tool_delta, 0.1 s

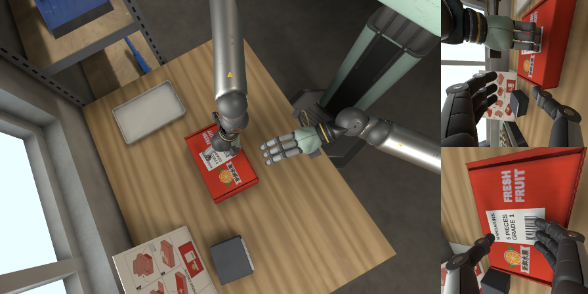R -92 828 218, -27 95 -14, 84 31 45, 71, tips 0 -44 145, 23 43 147, 0 45 146, -23 43 147. L 77 734 182, -88 40 -27, 37 91 17, 59, tips 0 39 144, 23 -38 146, 0 -38 146, -23 -38 146. Base. Camera 1716, -10 96 28, 99 11 0

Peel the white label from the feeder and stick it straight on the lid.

R511501506500501500505t500500500i500505501m500504501r500504500 L500500500500500500501t500500500i500500500m500500500r500500500 B500500500
